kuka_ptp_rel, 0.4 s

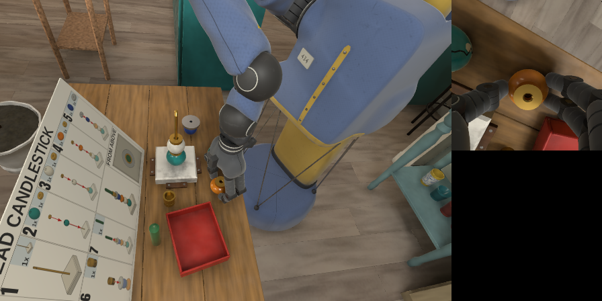R joints 120 6 -111 114 -62 20 107, 589 138 28, 0 0 -100, 0 100 0, 45, tips 0 -34 176, 15 33 178, -15 34 178. Torso joints 465. Camera 862 399 663, -44 -44 -79, -82 54 16

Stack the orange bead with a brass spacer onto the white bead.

PTP_REL {A1 5.54, A2 2.66, A3 2.64, A4 -0.95, A5 -2.45, A6 7.09, A7 -2.59}
GRIP(30.4)
